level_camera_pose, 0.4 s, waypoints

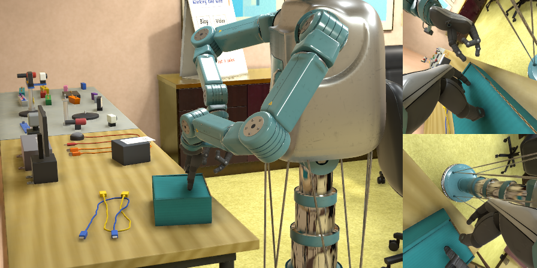R 20 526 1848, -49 65 -58, 79 61 1, 16, tips 15 25 124, 16 69 125, 6 43 74. L -43 546 1757, -17 98 0, 4 0 -100, 44, tips 15 -6 124, 15 -88 126, 6 -44 74. Base. Camera 1416, 0 23 97, 100 2 0
R505631712451565442579561501016t500500500i500500500m500500500 L489637689483598500504500400044t500500500i500500500m500500500 B500500500

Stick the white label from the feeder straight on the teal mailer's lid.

R502633724443556439571570498011t500505499i500495499 L485630686483598501502501400032t500490500i500509500
